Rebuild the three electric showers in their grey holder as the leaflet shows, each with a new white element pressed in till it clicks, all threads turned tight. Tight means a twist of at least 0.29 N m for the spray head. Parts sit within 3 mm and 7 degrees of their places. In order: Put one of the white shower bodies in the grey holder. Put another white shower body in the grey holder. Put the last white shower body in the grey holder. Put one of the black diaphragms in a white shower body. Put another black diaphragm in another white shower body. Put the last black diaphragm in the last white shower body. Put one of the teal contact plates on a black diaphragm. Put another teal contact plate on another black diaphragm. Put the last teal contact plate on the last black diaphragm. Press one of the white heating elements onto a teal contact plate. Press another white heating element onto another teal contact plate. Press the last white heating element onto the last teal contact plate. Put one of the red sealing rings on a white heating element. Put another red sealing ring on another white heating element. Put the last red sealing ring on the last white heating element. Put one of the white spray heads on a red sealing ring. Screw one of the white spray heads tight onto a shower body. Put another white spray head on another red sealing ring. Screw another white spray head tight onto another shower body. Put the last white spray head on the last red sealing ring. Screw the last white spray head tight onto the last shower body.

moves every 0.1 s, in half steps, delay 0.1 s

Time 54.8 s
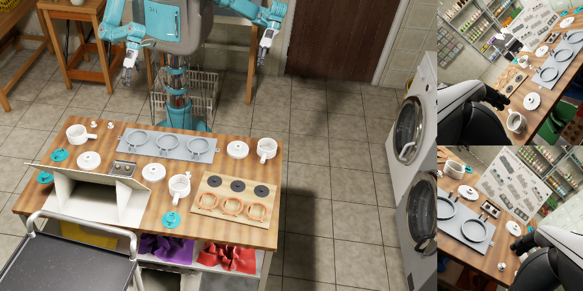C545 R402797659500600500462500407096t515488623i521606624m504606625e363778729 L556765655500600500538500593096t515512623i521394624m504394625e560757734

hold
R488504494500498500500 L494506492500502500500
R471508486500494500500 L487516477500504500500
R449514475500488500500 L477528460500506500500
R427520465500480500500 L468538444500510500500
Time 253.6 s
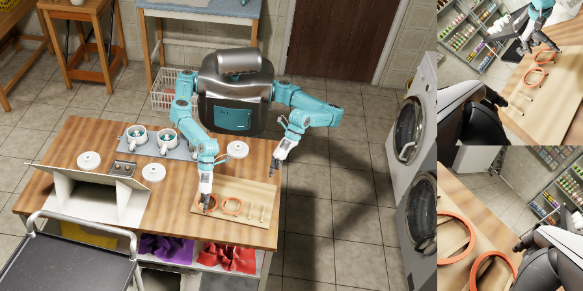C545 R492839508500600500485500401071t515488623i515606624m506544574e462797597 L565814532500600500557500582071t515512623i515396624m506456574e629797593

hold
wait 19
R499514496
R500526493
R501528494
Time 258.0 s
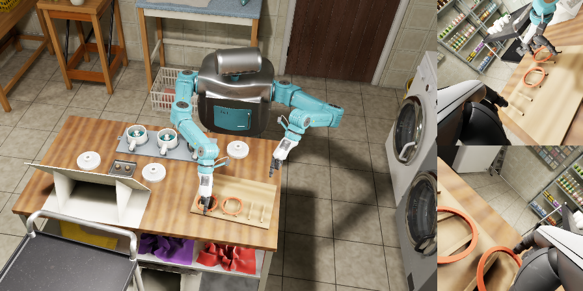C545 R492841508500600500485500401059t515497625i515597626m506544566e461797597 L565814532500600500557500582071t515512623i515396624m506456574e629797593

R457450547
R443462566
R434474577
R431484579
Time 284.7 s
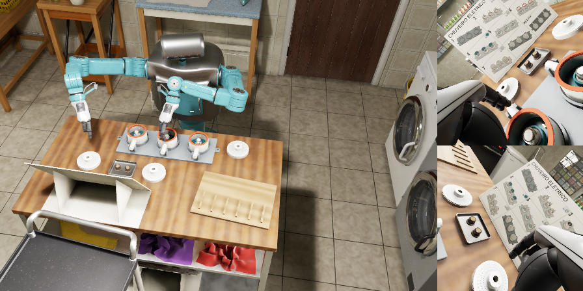C545 R361814584500600500529500404046t515505625i515589625m506543575e335791672 L445827598500600500531500595096t515512623i521399626m504394626e524790610

L482502432t500484501i500509499m500511499e492504498
L476500417t500488500i500510499m500511499
L474500403t500491500i500509500m500511500
L471502396i500511500m500512500
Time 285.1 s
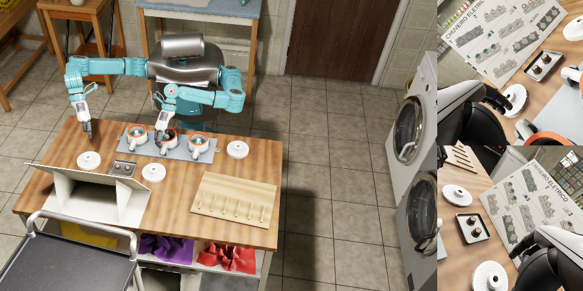C545 R361814584500600500529500404046t515505625i515589625m506543575e335791672 L441827583500600501531499595074t515496625i521409625m504406625e522791610

L470508394t500493500i500506500m500512500
L471512396t500495500i500504500m500505500
L475526408t500497500i500503500m500505500e452518504
L479538424t500502500i500501500m500500501e457518505
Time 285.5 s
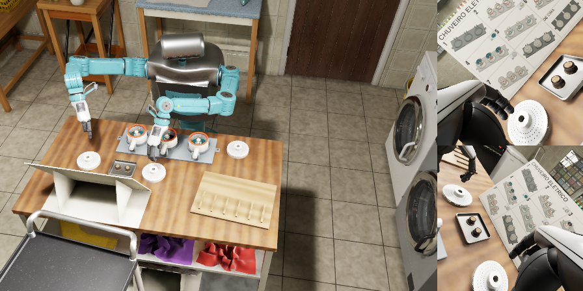C545 R361814584500600500529500404046t515505625i515589625m506543575e335791672 L434830559500600501531499595057t515489625i521417625m504417625e509796610

L486542451t500498500i500503500m500502500e472524502
L493540476t500499500m500501500e489524498
L497524492
Lt500493499i500505499m500504499
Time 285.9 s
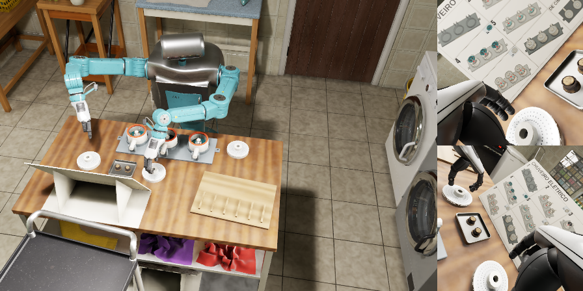C545 R361814584500600500529500404046t515505625i515589625m506543575e335791671 L433838552500600501531499595054t516488625i521419625m504419625e504800609

L500500500t500499500i500501500m500501500
Li500499500
hold
Lt500501500
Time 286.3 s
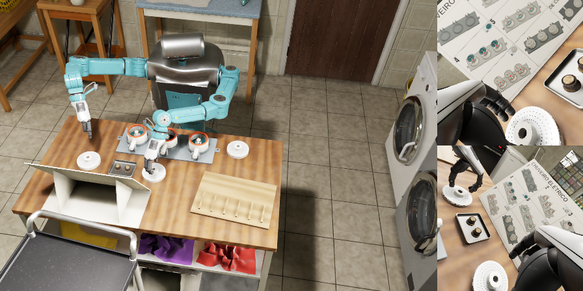C545 R361814584500600500529500404046t515505625i515589625m506543575e335791672 L433838552500600500531500595052t515487625i521420625m504420625e505800609

L500508500
L500522500
L500528500
L500526500
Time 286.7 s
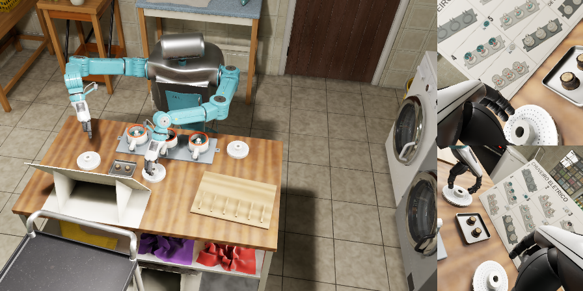C545 R361814584500600500529500404046t515505625i515589625m506543575e335791672 L433841552500600500531500595052t515487625i521420625m504420625e505802609

L500518500
hold
hold
Lt500497500i500503500m500503500
Lt500491500i500508500m500508500
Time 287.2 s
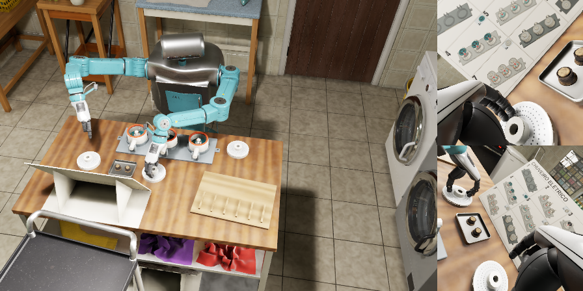C545 R361814584500600500529500404046t515505625i515589625m506543575e335791672 L433843552500600500531500595051t515487625i521420625m504420625e505803609

Lt500488500i500512500m500512500
Lt500488500i500512500m500512500
Lt500499500i500502500m500501500
Lt500490498i500506499m500501499
